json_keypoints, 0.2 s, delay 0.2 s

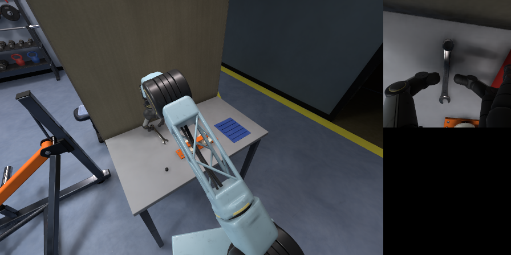R 837 305 40, 0 0 -100, 49 -87 0, 28, tips 0 -27 158, 30 124 157, 0 25 160, -30 125 157. Camera 22 191 788, 72 -11 -69, -15 -99 0
{"arm": {"points": [837.4, 305.3, 159.5, 825.4, 325.8, 39.4, 849.0, 283.7, 39.6], "thumb": [0.0, -27.0, 158.1], "index": [30.3, 124.3, 157.0], "middle": [0.0, 24.5, 160.2], "ring": [-30.3, 124.5, 157.2]}}

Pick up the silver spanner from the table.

{"arm": {"points": [813.1, 292.5, 130.2, 801.1, 313.0, 10.1, 824.7, 270.9, 10.3], "index": [30.3, 124.4, 156.9], "middle": [0.0, 24.7, 160.1], "ring": [-30.3, 123.9, 158.1]}}
